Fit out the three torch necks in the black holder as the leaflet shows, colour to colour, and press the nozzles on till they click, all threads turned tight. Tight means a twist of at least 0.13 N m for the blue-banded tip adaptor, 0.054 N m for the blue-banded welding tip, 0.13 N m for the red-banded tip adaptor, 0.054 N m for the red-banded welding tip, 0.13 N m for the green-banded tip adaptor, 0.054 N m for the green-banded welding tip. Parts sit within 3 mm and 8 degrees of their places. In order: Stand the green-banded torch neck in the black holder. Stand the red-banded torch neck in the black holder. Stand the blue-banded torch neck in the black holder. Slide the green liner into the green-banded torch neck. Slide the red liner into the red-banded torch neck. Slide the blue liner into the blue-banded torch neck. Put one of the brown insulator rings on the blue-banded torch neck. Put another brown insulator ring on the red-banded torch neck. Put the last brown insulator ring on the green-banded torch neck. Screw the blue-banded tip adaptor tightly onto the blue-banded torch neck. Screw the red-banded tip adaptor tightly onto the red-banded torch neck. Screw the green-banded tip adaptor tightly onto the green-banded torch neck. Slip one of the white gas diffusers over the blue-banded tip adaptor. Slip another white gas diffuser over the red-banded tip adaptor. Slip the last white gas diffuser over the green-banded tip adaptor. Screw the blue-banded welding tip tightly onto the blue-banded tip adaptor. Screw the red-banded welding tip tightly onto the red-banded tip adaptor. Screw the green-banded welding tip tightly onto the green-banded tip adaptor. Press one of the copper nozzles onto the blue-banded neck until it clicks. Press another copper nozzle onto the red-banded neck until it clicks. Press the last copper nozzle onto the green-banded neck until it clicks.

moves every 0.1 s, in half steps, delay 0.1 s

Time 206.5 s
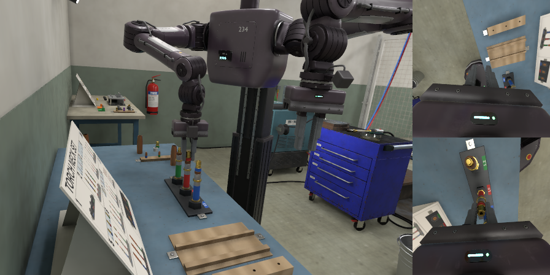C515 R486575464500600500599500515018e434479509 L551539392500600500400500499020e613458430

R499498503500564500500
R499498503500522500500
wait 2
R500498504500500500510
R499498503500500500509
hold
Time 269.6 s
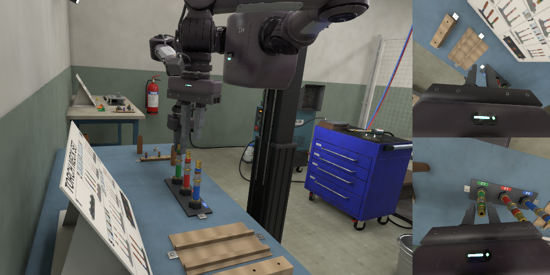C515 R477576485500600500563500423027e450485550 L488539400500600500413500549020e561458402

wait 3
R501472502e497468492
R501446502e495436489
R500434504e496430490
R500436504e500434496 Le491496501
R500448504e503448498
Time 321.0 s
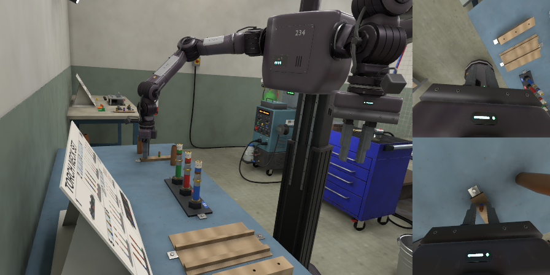C515 R437603544500600500502500600023e477482581 L568539377500600500403500524020e638458398

hold
hold
hold
R501498502
hold
hold
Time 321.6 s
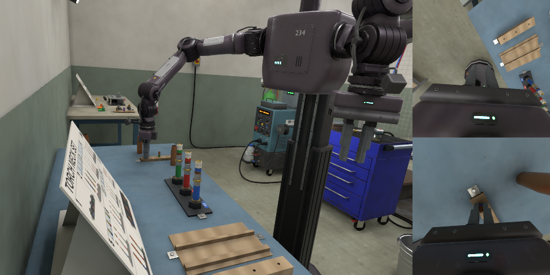C515 R437604544500600500502500600008e477482581 L568539377500600500403500524020e638458398

R501472502500492500500
R501442502500480500500
R504420500500462500500
R508410495500448500500
R519412474500440500500
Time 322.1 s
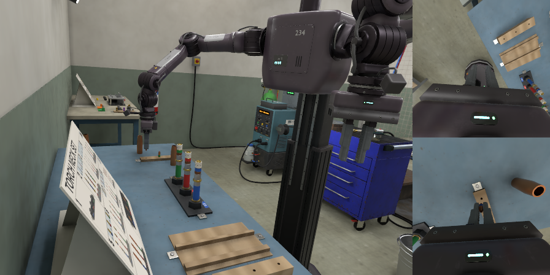C515 R437590544500600500480500598008e478476586 L568539377500600500403500524020e638458398

R532422449502436499500
R544434424502430499500
R556444405502424499500
R562454399500422500500
R562460397499422498500
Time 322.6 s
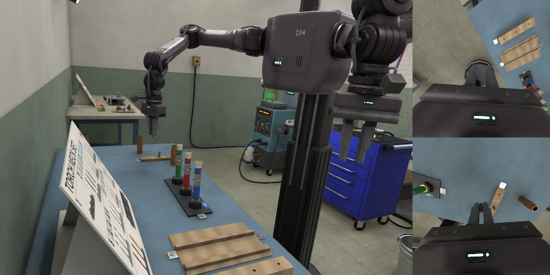C515 R448571524500600500423500564008e478467585 L568539377500600500403500524020e638458398

R565462397499422498500
R565462397500422500500
R564464395500424500500
R564464395500424500500
R562462397499422498500e506470397
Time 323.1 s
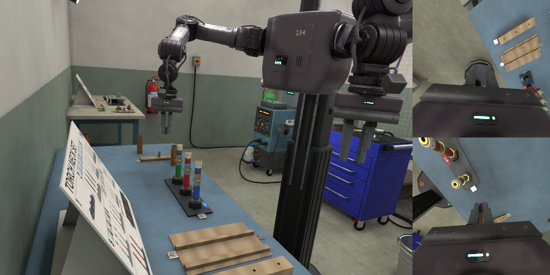C515 R465561495500600500400500494008e474462564 L568539377500600500403500524020e638458398

R562464397499422498500
R563464398500422500500
R563464398500422500500
R562468397497422499500
R562474399497424499500
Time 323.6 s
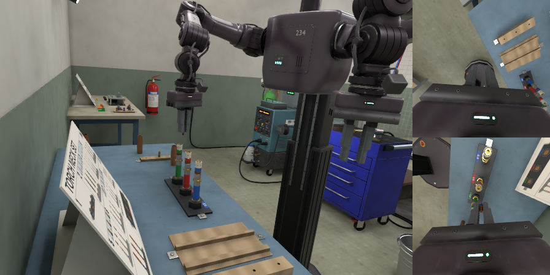C515 R482552465500600501432501427008e478454536 L568539377500600500403500524020e638458398

R555492411500434500500
R546512426500442500500
R532532449498450501500
R518546472497458499500
R506542491497468499500
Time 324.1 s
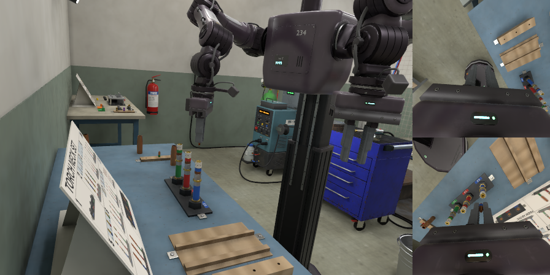C515 R494555444500600501483501401008e490453514 L569539376500600500403500524020e638458398

R501530502498480501500
R500514504
R502504503500498500500
R502498503
hold
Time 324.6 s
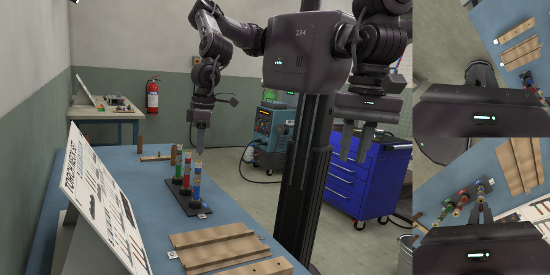C515 R495560443500600500496500400008e492456511 L568539377500600500403500524020e638458398

hold
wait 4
R499498506
hold
hold
hold
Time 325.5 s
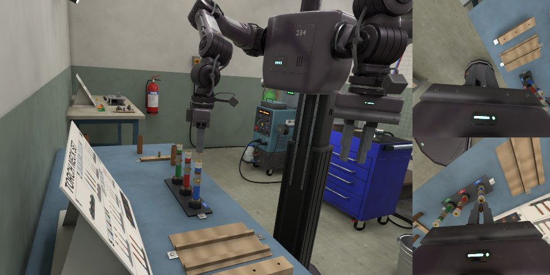C515 R495560443500600500496500400008e491456511 L568539377500600500403500524020e638458398

hold
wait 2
R500514504
R500528504
R500528504
R499520503
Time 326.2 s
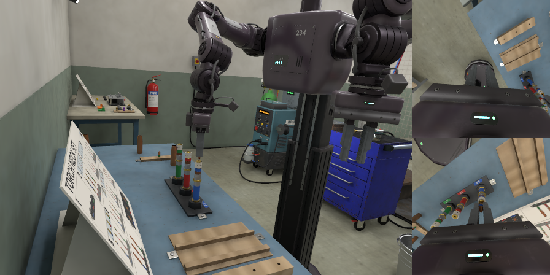C515 R495564444500600500496500400008e491458510 L568539377500600500403500524020e638458398

hold
hold
R500502504500508500500
R500502504500546500500
R500502504500588500500
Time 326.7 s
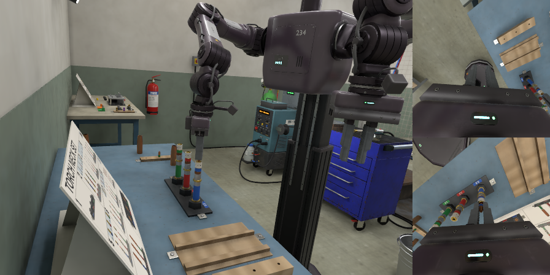C515 R494566444500600500489500401008e491460510 L569539377500600500403500524020e638458398

R502502506500608500500
R502502506500612500500
R503502505500612500500
R502502503500612500500
R502502503500614500500e500518496
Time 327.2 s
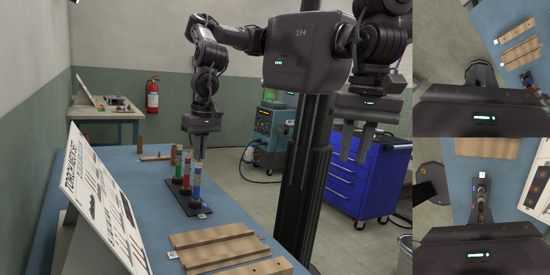C515 R495566444500600500409500457008e488468512 L568539377500600500403500524020e638458398

R502502503500614500500e503510493
R503502505500612500500e501508494
R502502503500612500500e506502494
R502502503500612500500e505504492
R502502503500612500500e505504492
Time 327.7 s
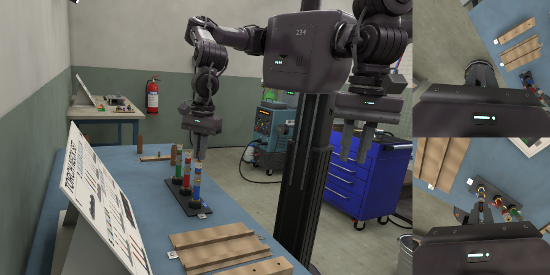C515 R495566444500600500419500559008e488470513 L568539377500600500403500524020e638458398

R502502503500612500500e503504493
R502502503500612500500e506504494
R502502503500612500500e506502494
R500504504499612498500e502500496
R502502503500610500500e503508493
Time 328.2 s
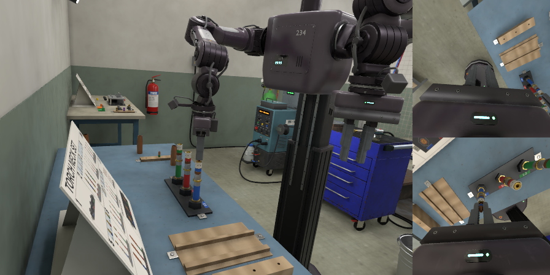C515 R495566443500600500513500599008e488470512 L568539377500600500403500524020e638458398

R502502503500612500500e506504494
R502504503500612500500e506506494
R500504504500610500500e503508493
R500504504500610500500e505502492
R500504504500612500500e505504492
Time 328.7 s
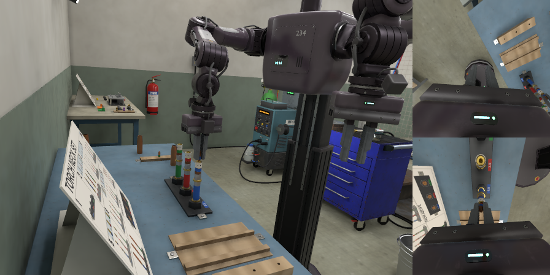C515 R495566443499600500593500536008e488470512 L569539377500600500403500524020e638458398

R500504504500612500500e504508495
R500504504500610500500e506502494
R500504504499610498500
R500504504500604500500e502522499
R500504504500564500500
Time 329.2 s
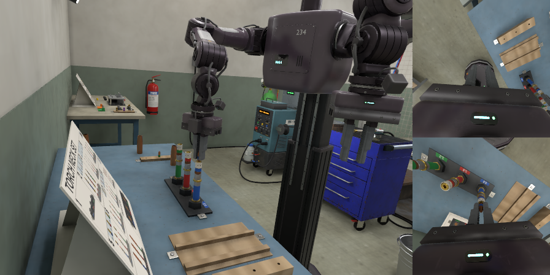C515 R494566443500600500577500436008e488471513 L568539377500600500403500524020e638458398

R500504504500522500500
hold
hold
R500504504500498500510
R500504504500498500507
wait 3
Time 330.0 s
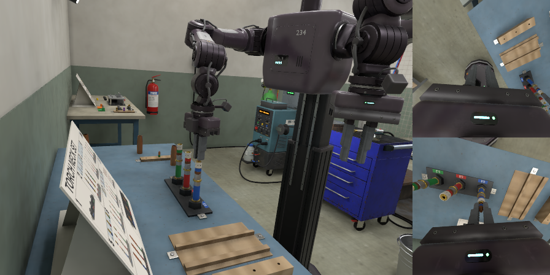C515 R494566443500600500564500423008e488473513 L569539377500600500403500524020e638458398

hold
R502496503500492500500
R502496503500450500500
R502496503500406500500
R500498504500388500500e507470489
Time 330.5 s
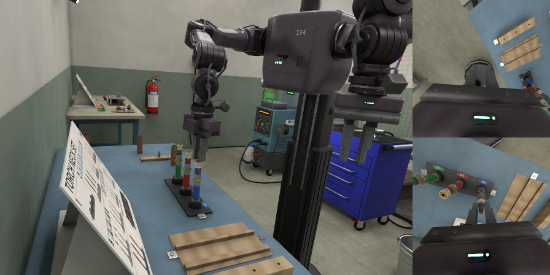C515 R495567443500600501576500435015e488472513 L568539377500600500403500524020e638458398

R499498503499386498500
R499498503500384500500
R500498504500384500500e515468486
R502498503500384500500
R502498503500384500500
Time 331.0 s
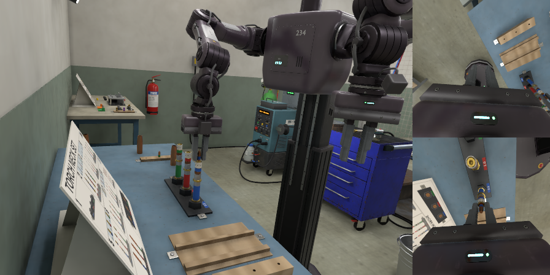C515 R494567444500600500593500537015e490463511 L568539377500600500403500524020e638458398

R499498503500386500500e519470485
R499498503499386498500e516478488
R500498504499386498500e506498494
R500498504498384501500e501506497
R499498503498384501500e502504496
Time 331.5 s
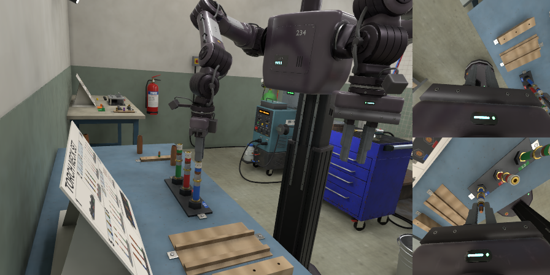C515 R495567444500600500508500600015e493457508 L569539377500600500403500524020e638458398

R501498502500384500500e504502495
R502498503500384500500e504502495
R502498503500386500500e504502495
R500498504500386500500e502506496
R500498504500384500500e502506496
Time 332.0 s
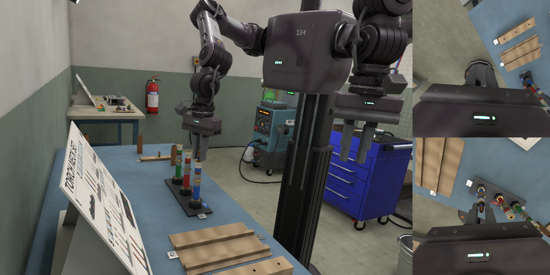C515 R495567444500600500414500552015e493456508 L568539377500600500403500524020e638458398

R500500504499384498500e504502495
R501498502499384498500e504502495
R500498504500384500500e502506496
R500498504500384500500e504504495
R500498504500384500500e502506496
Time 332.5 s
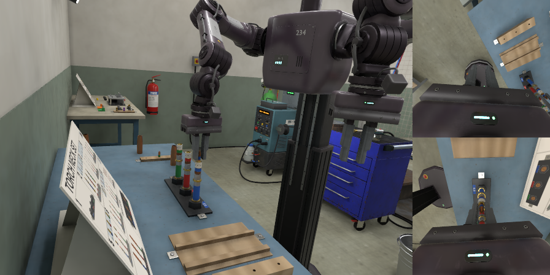C515 R495566444500600500416500446015e493456509 L568539377500600500403500524020e638458398

R501498502500392500484e504504495
R499498503500434500500
hold
hold
R502500503500500500500
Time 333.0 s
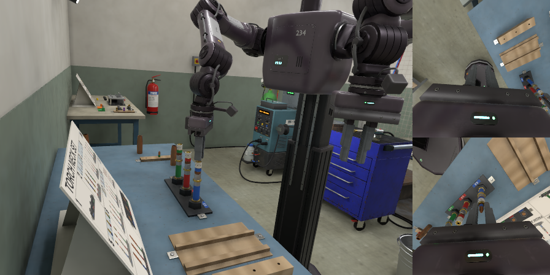C515 R495566444500600500475500403009e494456508 L568539377500600500403500524020e638458398

hold
R502500503500508500500
R502500503500550500500
R500500504500594500500
R500500504499612498500
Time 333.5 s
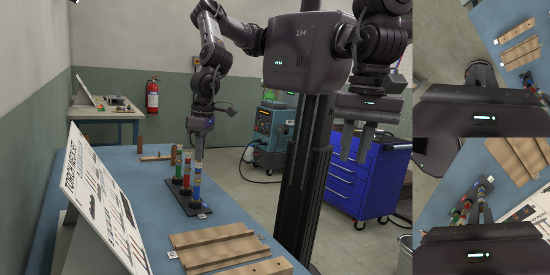C515 R495566443500600501459500409008e493457508 L568539377500600500403500524020e638458398

R500500504499614498500
R502500503500616500500
R502500503500616500500
R502500503500614500500
R500500504500616500500
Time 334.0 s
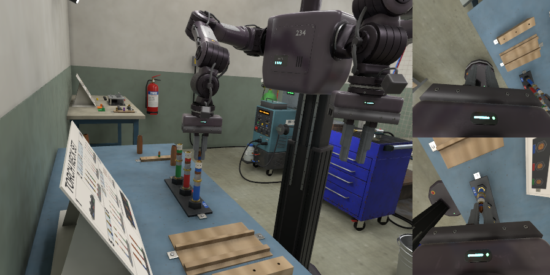C515 R495566444500600500400500495008e489467512 L568539377500600500403500524020e638458398

R500500504500616500500e501518497
R500500504500616500500e506500494
R502500503500614500500e505502492
R502500503500614500500e503506493
R500500504500616500500e503500493
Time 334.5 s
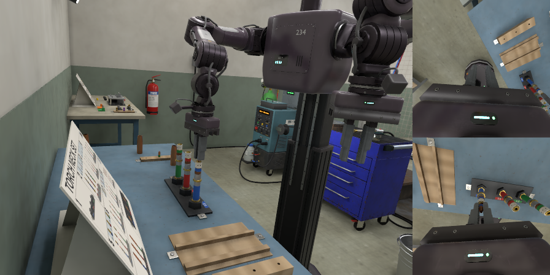C515 R495566444500600500451500587008e488470513 L569539377500600500403500524020e638458398

R500500504500616500500e506500494
R500500504500616500500e505502492
R500500504500616500500e505500492
R502500503500616500500e505504492
R502500503500616500500e507504496
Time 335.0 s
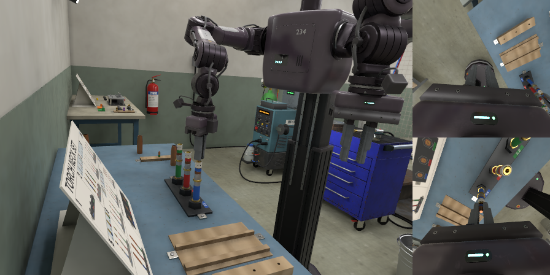C515 R495566444500600500556500583008e488470513 L568539377500600500403500524020e638458398

R500500504500616500500e505500492
R500500504500614500500e504498491
R500500504500616500500e506504494
R500500504500616500500e503506493
R500500504500616500500
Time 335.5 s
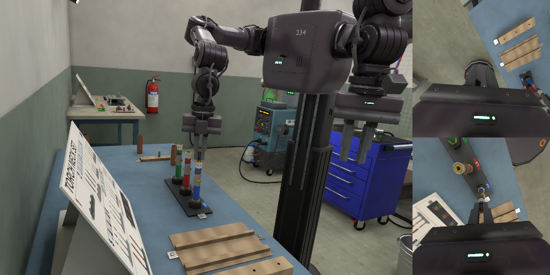C515 R495567444499600500599501486008e488470513 L568539377500600500403500524020e638458398

R500500504500608500500e502526499
R500500504499566498500
R500500504499522498500
hold
hold
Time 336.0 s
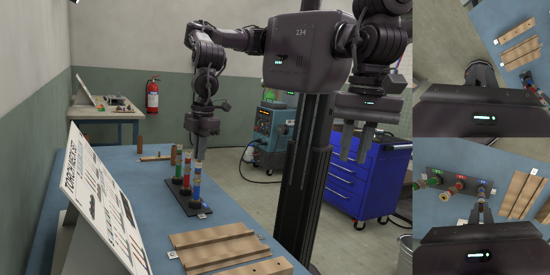C515 R495567444500600500564500423008e487473514 L568539377500600500403500524020e638458398

R502500503502500499510
R502500503502500499507
hold
hold
hold
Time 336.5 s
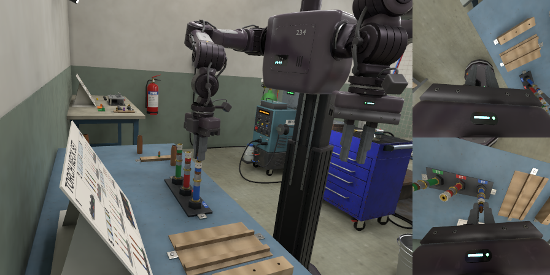C515 R495567444500600500564500423018e488473513 L568539377500600500403500524020e638458398

hold
R499498503500472500500
R499498503498426501500
R501496502498396501500e505470490
R500496504500386500500
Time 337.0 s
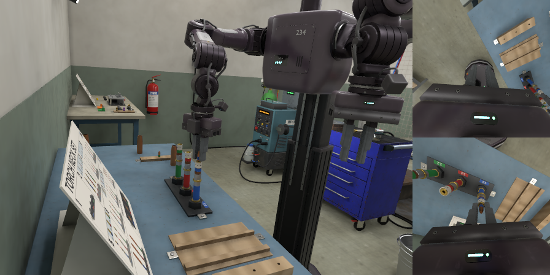C515 R495567444500600500582500443015e488472513 L568539377500600500403500524020e638458398

R500498504500384500500
R501498502500384500500e515468483
R501498502500384500500
R500498504500384500500
R500500504500386500500
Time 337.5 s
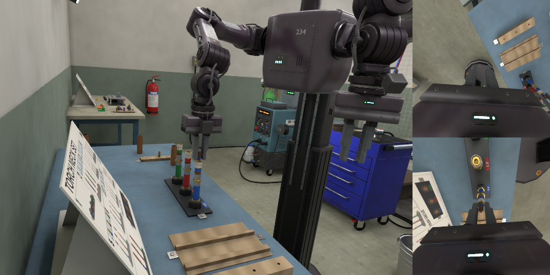C515 R495567443500600500588500548015e491462510 L568539377500600500403500524020e638457398

R499498503498386501500e521470484
R502498503500384500500e518480487
R500496504500384500500e507496493
R499498503499386498500e502504496
R499500503500386500500e502506496
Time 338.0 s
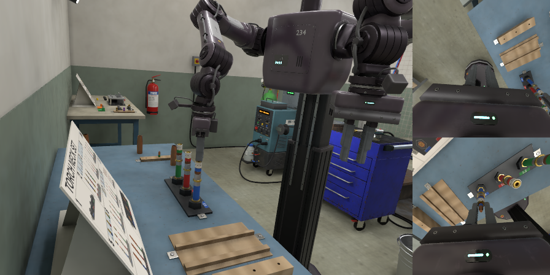C515 R495566444500600500496500600015e494456508 L568539377500600500403500524020e638458398

R500500504500384500500e502506496
R502498503500384500500e502506496
R502498503500384500500e504502495
R501498502499384498500e506500494
R499498503499384498500e504502495
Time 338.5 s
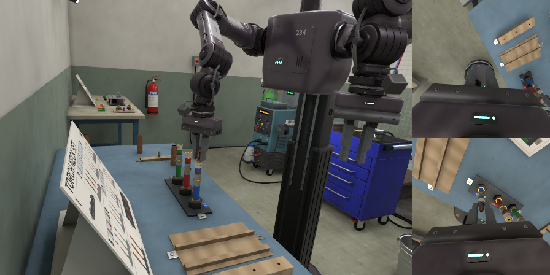C515 R495567444500600501409500541015e494456508 L568539377500600500403500524020e638458398

R499498506500386500500e502506496
R500498504498386501500e501508497
R502500503500384500500e502506496
R499498503500384500500e502506496
R499498503500384500500e502506496
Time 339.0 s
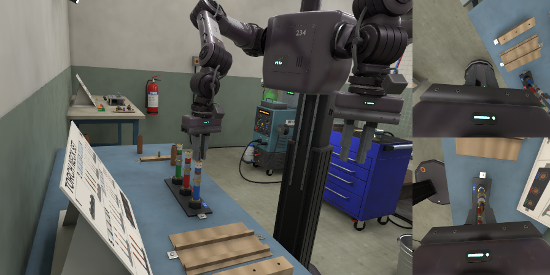C515 R495567444500600500422500437015e494456508 L568539377500600500403500524020e638458398

R502500503500412500484
R502500503500458500500e504502495
hold
hold
hold
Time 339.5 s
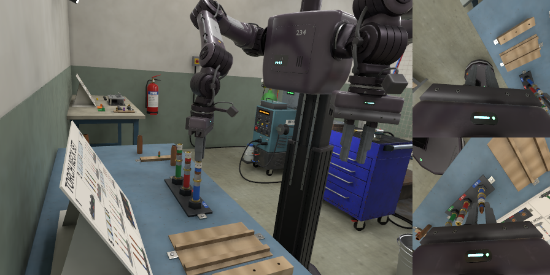C515 R495567444500600500475500403015e494456508 L568539377500600500403500524020e638458398

hold
hold
hold
R500498504500526500500
R500498504500574500500
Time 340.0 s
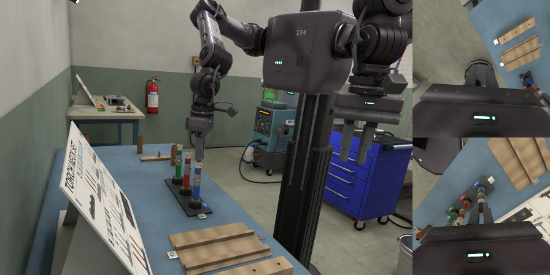C515 R495567444500600500472500404008e493456508 L568539377500600500403500524020e638458398

R500498504500606500500
R500498504500614500500
R500498504500614500500
R502498503499616498500
R502498503499616498500
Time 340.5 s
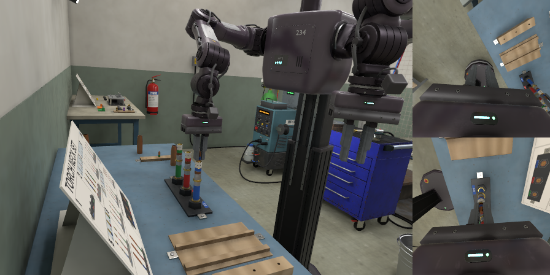C515 R495567444500600500404500473008e490464511 L568539377500600500403500524020e638458398

R502498503500614500500
R502498503500614500500e502516496
R500498504500616500500e503504493
R500498504500616500500e504506495
R502498503500616500500e505504492
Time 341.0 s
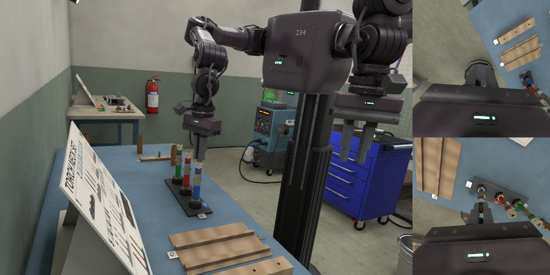C515 R495567444500600500433500574008e488470513 L568539377500600500403500524020e638458398

R500498504500616500500e504498491
R500498504500614500500e505500492
R500498504499616498500e506502494
R502498503500616500500e505500492 Le493500497
R502498503500614500500e505504492
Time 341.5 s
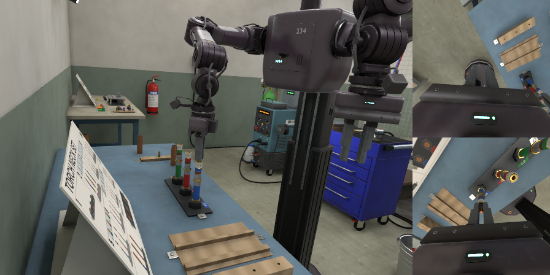C515 R495567444500600500537500593008e488470513 L568538377500600500403500524020e638457398

R502498503500616500500e503508493
R499498503500616500500e505504492
R500498504500616500500e505504492
R500498504500616500500e506500494
R500498504500616500500e507500496
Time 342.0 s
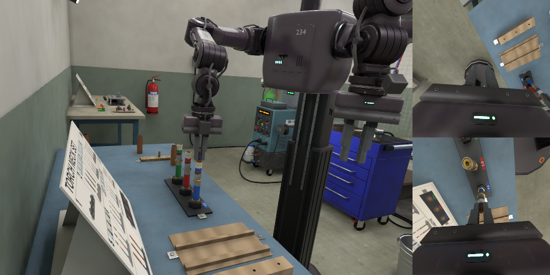C515 R495567444500600500600500508008e488471513 L568539377500600500403500524020e638458398

R500498504500616500500e503506493
R500498504500616500500
R500498504500588500500
R500498504500542500500
hold
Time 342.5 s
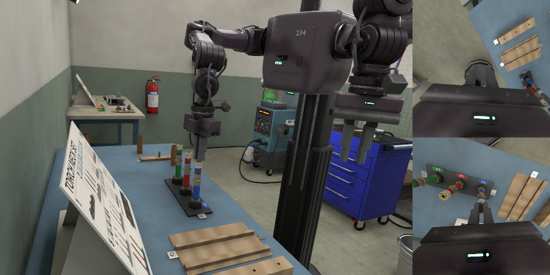C515 R495567444500600500565500424008e488474513 L568539377500600500403500524020e638459398

hold
R502498503500498500510
R502498503500500500507
R500498504500500500500
hold
hold
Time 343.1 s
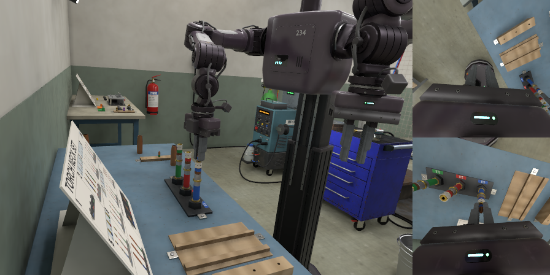C515 R495567444500600500564500423010e488474514 L568539377500600500403500524020e638459398

hold
R501498502500492500500
R501498502500450500500
R501498502500406500500e510472486
R500498504500388500500
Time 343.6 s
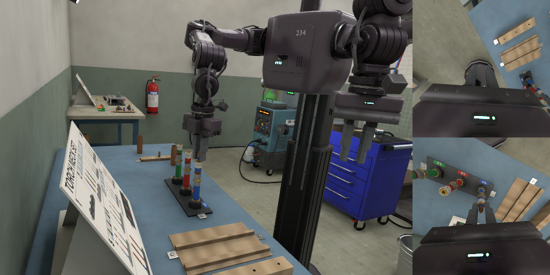C515 R495567444500600500582500443015e488473513 L568539377500600500403500524020e638459398

R500498504500386500500
R502500503500384500500
R499498503500384500500e513468487
R499498503500386500500
R502498503500386500500
